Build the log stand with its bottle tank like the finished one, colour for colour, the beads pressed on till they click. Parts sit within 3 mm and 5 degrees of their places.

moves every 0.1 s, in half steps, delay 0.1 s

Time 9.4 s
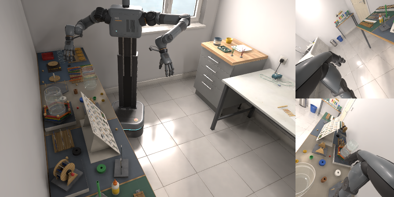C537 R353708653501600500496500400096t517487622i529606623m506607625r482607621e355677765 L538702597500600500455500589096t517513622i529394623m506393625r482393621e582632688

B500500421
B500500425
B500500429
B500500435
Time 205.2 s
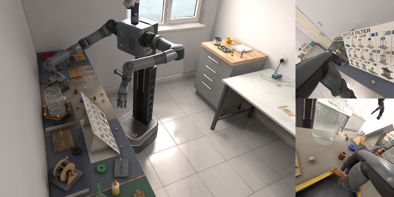C537 R331774642507599509584499446020t517528623i525565625m506565624r487540566e372695694 L469720529500600500516500599096t517513622i529394623m506393625r482393621e558651577

R493456577499510502500
R492484597497516501500
R491498606496518502500
R490500608498516503500
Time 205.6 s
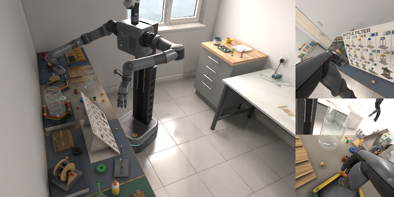C537 R330765657505600508580500440020t517528623i525565625m506565624r487540566e370693718 L470720530500600500516500599096t517513622i529394623m506393625r482393621e558651577

R488500607498516503500
R490500603496516502500
R492500604497516501500
R491500606499516502500
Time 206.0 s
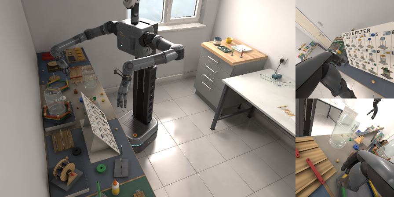C537 R327765680504600505571501430020t517528623i525565625m506565624r487540566e374689738 L469720529500600500516500599096t517513622i529394623m506393625r482393621e558651577

R490500608498516503500
R491500606498516503500e523468553
R489500605498516503500
R491500606498518503500
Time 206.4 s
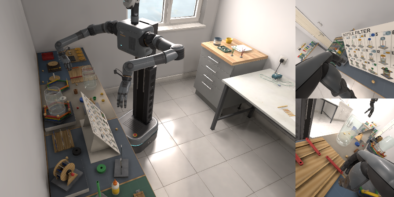C537 R325765703502600502562500422020t517528623i525565625m506565624r487540566e380683751 L469720529500600500516500599096t517513622i529394623m506393625r482393621e558651577

R492502604499518502500
R490502603499516502500
R490510596498514503500
R493524581499512502500
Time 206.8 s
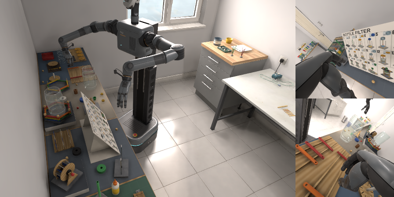C537 R323765726500600500551500414020t517528623i525565625m506565624r487540566e385679758 L470720529500600500516500599096t517513622i529394623m506393625r482393621e558651577

R497540553500508500500
R498550525
R499548509502502501500
R499536502
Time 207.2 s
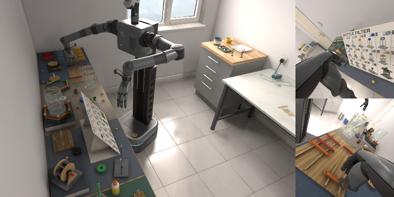C537 R322773738500600499546500411020t517528623i525565625m506565624r487540566e385685757 L469720530500600500516500599096t517513622i529394623m506393625r482393621e558651577

R500520500
R501506498
hold
hold
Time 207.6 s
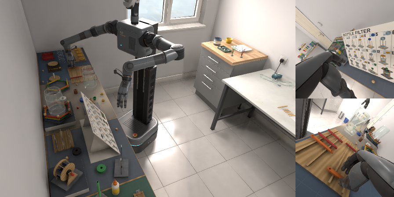C537 R322778738499600500545500411020t517528623i525565625m506565624r487540566e384688754 L469720529500600500516500599096t517513622i529394623m506393625r482393621e558651577

hold
R500504500
R497508501
R497510501499500497500
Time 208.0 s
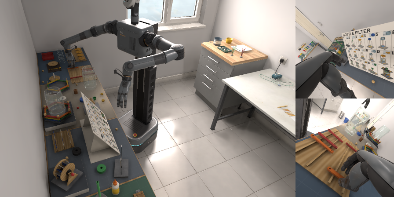C537 R322778738499600500545500411020t517528623i525565625m506565624r487540566e384688754 L469720529500600500516500599096t517513622i529394623m506393625r482393621e558651577

R500510500
R501512498
R500512500
R500510500
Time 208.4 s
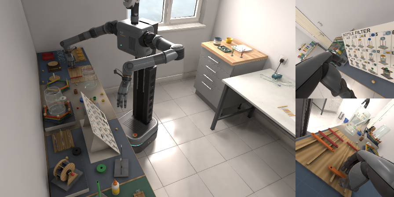C537 R322781738500600500545500411020t517528623i525565625m506565624r487540566e383690751 L469720529500600500516500599096t517513622i529394623m506393625r482393621e558651577

R500510500
R500510500
R500510500
R502510501
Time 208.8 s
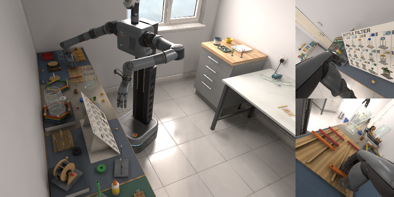C537 R321783738500600500545500411020t517528623i525565625m506565624r487540566e382692748 L469720529500600500516500599096t517513622i529394623m506393625r482393621e558651577

R502508501
R500500500
hold
hold
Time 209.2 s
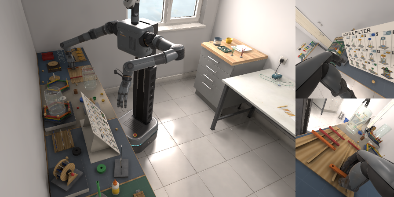C537 R322783738500600500545500411020t517528623i525565625m506565624r487540566e382692747 L470720529500600500516500599096t517513622i529394623m506393625r482393621e558651577

hold
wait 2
R500500500t500501500i500497499m500498500
Rt500504501i499494500m500495500
hold
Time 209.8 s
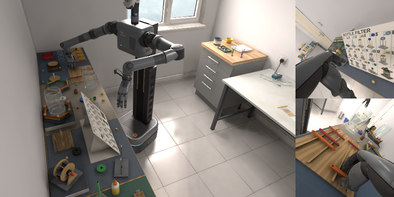C537 R322784738500600500545500411018t517529623i525563624m506564624r487540566e382692747 L469720529500600500516500599096t517513622i529394623m506393625r482393621e558651577

Rt500504500i500496500m500495500
Rt500506500i499494500m500495500
Rt500506500m500495500
Rt500501500i500498500m500499500
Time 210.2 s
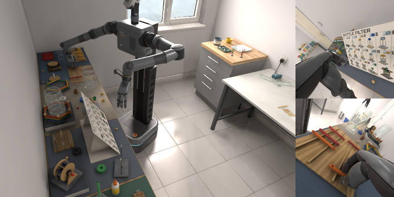C537 R322783738500600500545500411008t517533624i524558625m506558625r487540566e382692747 L470720529500600500516500599096t517513622i529394623m506393625r482393621e558651577

Rt501514495i500494497m500494497r500500499
Rt503528488i499487494m500488493r500500497
Rt505538480i498481491m500483490
Rt505536481r500500497
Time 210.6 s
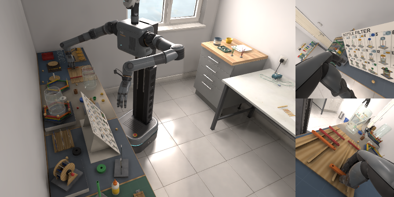C537 R321783738500600500545500411005t516535623i524557625m506557624r487540564e382692747 L469720529500600500516500599096t517513622i529394623m506393625r482393621e558651577

Ri498480491m500482490r500500497
Rt506535482r500500497
Rr500500497
hold
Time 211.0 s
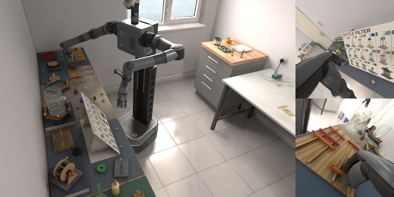C537 R322783738500600500545500411004t516536623i524557625m506557624r487540561e382692747 L470720529500600500516500599096t517513622i529394623m506393625r482393621e558651577

Rr500501498
hold
R500498500
R500486500r500501499
R500468500
R499440497500502500500
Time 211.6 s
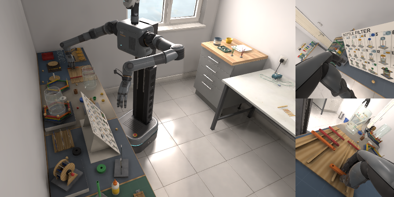C537 R321782738500600500545500411004t516536623i524557625m506557624r487541558e382692749 L469720529500600500516500599096t517513622i529394623m506393625r482393621e558651577

R498418492500504500500r500501499
R496426462500510500500
R494450427500516500500
R491476406500522500500e502480511
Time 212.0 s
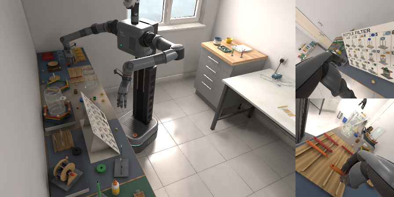C537 R321768735500600500542500409004t516536623i524557625m506557624r486542557e386683759 L470720530500600500516500599096t517513622i529394623m506393625r482393621e558651577

R490492398498526499500e497490501
R488498397497526501500e494500494
R490500398499526502500e492504490
R491500399499526502500e488506485
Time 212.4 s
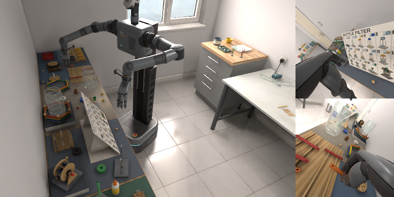C537 R319765713500600500525500403004t516536623i524557625m506557624r486543557e386680759 L469720529500600500516500599096t517513622i529394623m506393625r482393621e558651577

R491500396499526502500e486508481
R491500396499524502500e482508476
R491500396499524502500
R490502401499526502500
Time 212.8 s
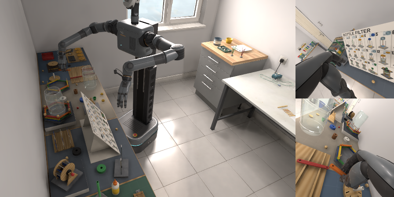C537 R317765691500600501506501400004t516536623i524557625m506557624r486543557e382681755 L470720529500600500516500599096t517513622i529394623m506393625r482393621e558651577

R490504408497524501500
R492514438500516500500
R497524472500508500500
R500520493
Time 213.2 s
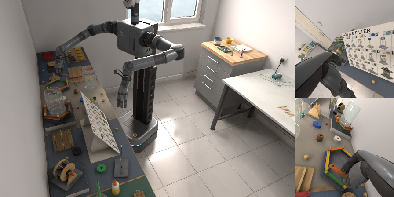C537 R315766672500600501490501401004t516536623i524557625m506557624r486543557e378685748 L470720529500600500516500599096t517513622i529394623m506393625r482393621e558651577

R500508500499500502500t507535482i498479490
hold
hold
hold
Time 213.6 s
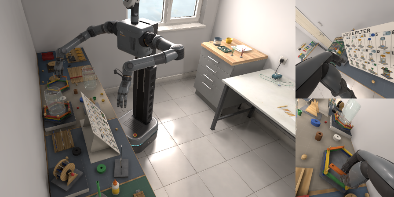C537 R315769671500600500489500401004t517536623i524557625m506557624r486543557e379686747 L469720530500600500516500599096t517513622i529394623m506393625r482393621e558651577

R502504501
R503506502
R504508505500498500500
R503510502
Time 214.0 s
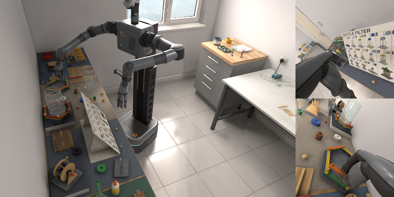C537 R316770671500600500489500401004t517536623i524557625m506557624r486543557e379687747 L469720529500600500516500599096t517513622i529394623m506393625r482393621e558651577

R502510501
R500510500
R500510500
R502510501501500498500
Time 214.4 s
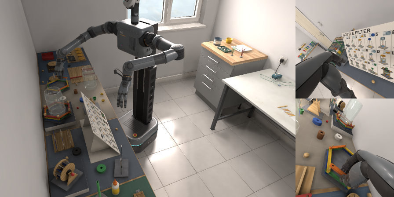C537 R316772672500600500490500401004t517536623i524557625m506557624r486543557e379688747 L469720529500600500516500599096t517513622i529394623m506393625r482393621e558651577

R501510503
R502512501
R502514501
R501512503
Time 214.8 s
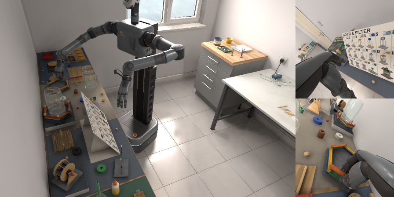C537 R316774671500600501490501401004t517536623i524557625m506557624r486543557e379689746 L470720529500600500516500599096t517513622i529394623m506393625r482393621e558651577

R501510503
R502510501
R502512501
R502510501
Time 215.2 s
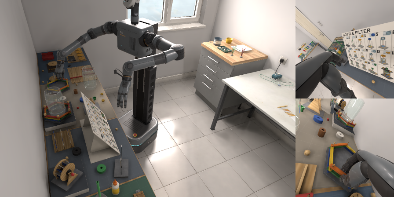C537 R316776671500600501490501401004t517536623i524557625m506557624r486543557e379691745 L470720529500600500516500599096t517513622i529394623m506393625r482393621e558651577

hold
R501502503
hold
hold
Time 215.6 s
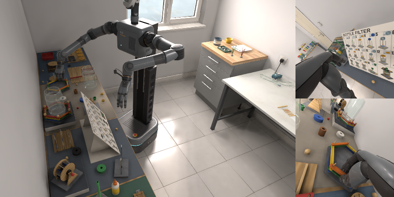C537 R316778671500600501490501401004t517536623i524557625m506557624r486543557e379692744 L469720529500600500516500599096t517513622i529394623m506393625r482393621e558651577

Rt503521492i499488495m500490495
Rt500502500i500499500m500499500
Rt500499500i500501500m500501500
Rt500499500i500501500m500501500
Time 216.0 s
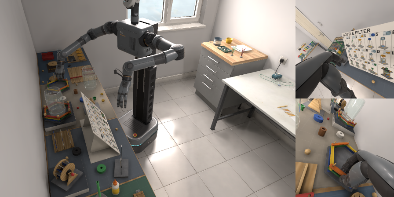C537 R316778672500600501490501401007t516535624i524558625m506558625r486543557e379692744 L469720529500600500516500599096t517513622i529394623m506393625r482393621e558651577

Rt500498499i500501499m500501499
R500500500i500502499m500502499
Rt500495500i501505500m500505500r500499503
Ri501505500m500506500r500499505
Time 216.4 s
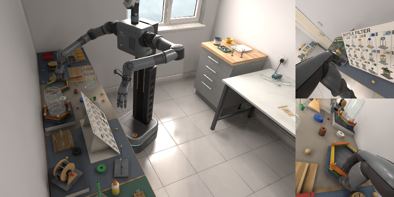C537 R316778672500600501490501401012t516533623i525561624m506561624r486543557e380692744 L469720529500600500516500599096t517513622i529394623m506393625r482393621e558651577

Ri500503500m500503500r500499505
Rt501499500r500499506
Ri500499500m500499500r500499505
hold
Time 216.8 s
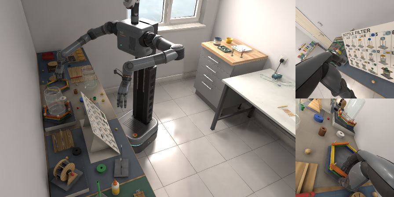C537 R316778672500600501490501401019t517529623i525565625m506565624r487541564e380692744 L469720529500600500516500599096t517513622i529394623m506393625r482393621e558651577

R500492500
R500476500r500500501
R506456509498498499500
R519438529497492501500e507452545
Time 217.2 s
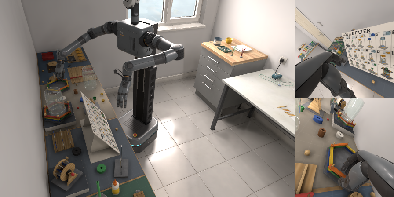C537 R316774672500600501490501401018t517529623i525564625m506564624r487540566e379690745 L469720529500600500516500599096t517513622i529394623m506393625r482393621e558651577

R535446553496488500500e517442559
R548470576494482498500
R556492591494480498500
R558502595494478498500
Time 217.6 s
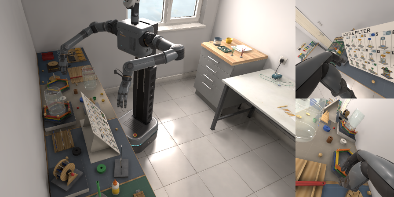C537 R324765685500600497500497400018t517529623i525564625m506564624r487540567e383680757 L470720529500600500516500599096t517513622i529394623m506393625r482393621e558651577

R558504595495478497500
R558502595495478497500
R558502595494478498500e552492541
R559502597494478498500e550490537
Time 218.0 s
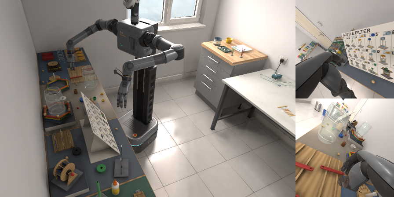C537 R337765705502600493516493402018t517529623i525564625m506564624r487540567e395677768 L469720529500600500516500599096t517513622i529394623m506393625r482393621e558651577

R559502597495478497500e550494533
R559504597495478497500e548494529
R556506593495480497500e542494523
R552512589495480497500e537500517
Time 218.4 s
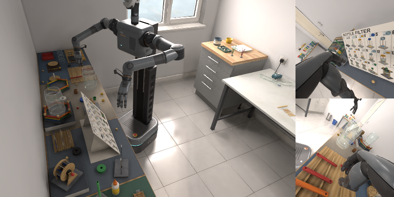C537 R349765725504599489531488406018t517529623i525564625m506564624r487540567e406675776 L470720529500600500516500599096t517513622i529394623m506393625r482393621e558651577

R546524573497484498500e525508509
R529544547498490499500e508522498
R514552523498494499500
R505546508
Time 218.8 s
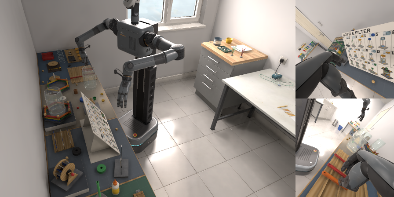C537 R358772739506599486541485410018t517529623i525564625m506564624r487540567e412677778 L470720530500600500516500599096t517513622i529394623m506393625r482393621e558651577

R500530500
R500514500
hold
hold
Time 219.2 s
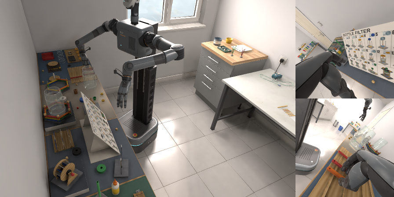C537 R358778739506599486541484410018t517529623i525564625m506564624r487540567e411682776 L469720529500600500516500599096t517513622i529394623m506393625r482393621e558651577

hold
R498502499
R499506497
R500508496
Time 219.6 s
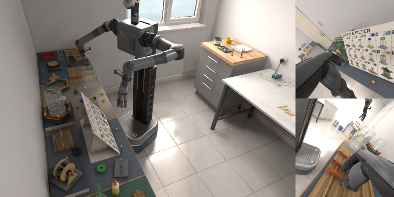C537 R358778739506599486541484410018t517529623i525564625m506564624r487540567e411682776 L469720529500600500516500599096t517513622i529394623m506393625r482393621e558651577

R502510497500498500500
R501510498
R500510500
R500510500
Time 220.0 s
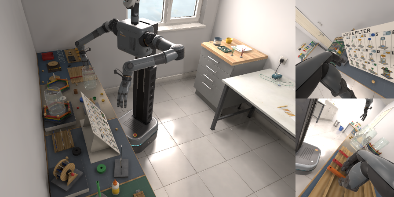C537 R358780738506599486542484411018t517529623i525564625m506564624r487540567e410684775 L470720529500600500516500599096t517513622i529394623m506393625r482393621e558651577

R501512498
R501512498
R501510498
R501506498
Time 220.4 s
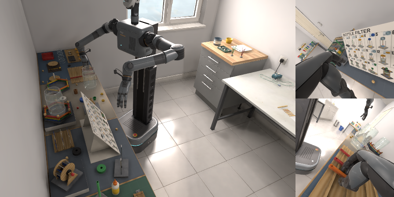C537 R358782738506599486542484411018t517529623i525564625m506564624r487540567e410685774 L469720529500600500516500599096t517513622i529394623m506393625r482393621e558651577

R500500500
hold
R500500500t499500501
hold
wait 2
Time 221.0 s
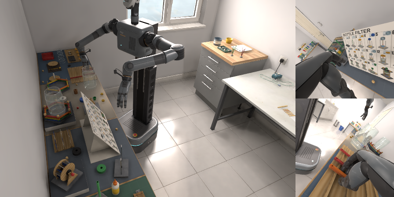C537 R358782738506599486542485411018t517530624i525564625m506564624r487540567e410686774 L470720529500600500516500599096t517513622i529394623m506393625r482393621e558651577

R497502505
R496500509
R498494506t500499500
R500486500
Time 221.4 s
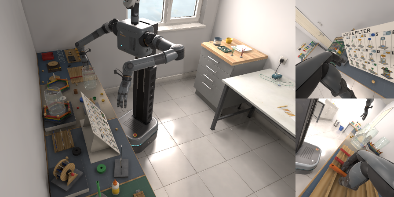C537 R358782739507599486542485411018t516530624i525564625m506564624r487540567e409686774 L469720529500600500516500599096t517513622i529394623m506393625r482393621e558651577

R502482497
R502482497
R502488497
hold
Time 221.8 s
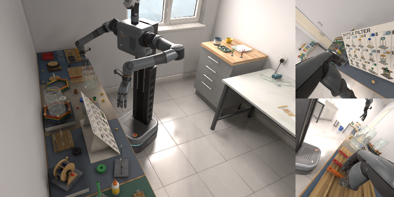C537 R358779738506599486542484411018t516529624i525564625m506564624r487540567e410684775 L470720529500600500516500599096t517513622i529394623m506393625r482393621e558651577

hold
hold
R499502502
R497506501
R497508501501500498500
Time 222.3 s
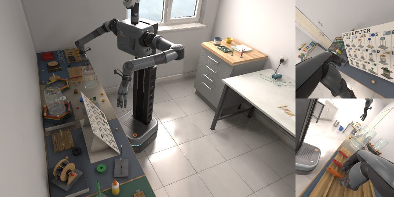C537 R358779739506599486542484411018t516529624i525564625m506564624r487540567e411683775 L469720529500600500516500599096t517513622i529394623m506393625r482393621e558651577

R497510501
R498512499
R501512498
R503510499
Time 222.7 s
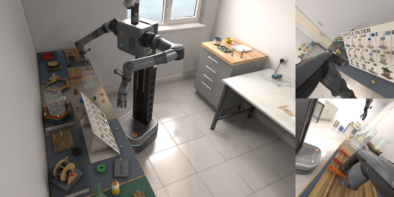C537 R357781739507599486542484411018t516529624i525564625m506564624r487540567e409685774 L469720529500600500516500599096t517513622i529394623m506393625r482393621e558651577

R501510498
R501508498
R500500500
hold
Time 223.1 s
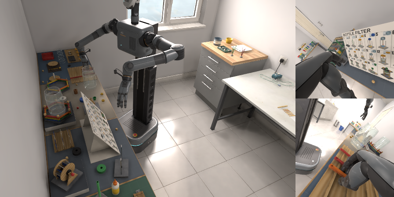C537 R358782738507599486542485411018t517529624i525564625m506564624r487540567e409686774 L470720529500600500516500599096t517513622i529394623m506393625r482393621e558651577

R500500500
hold
hold
hold
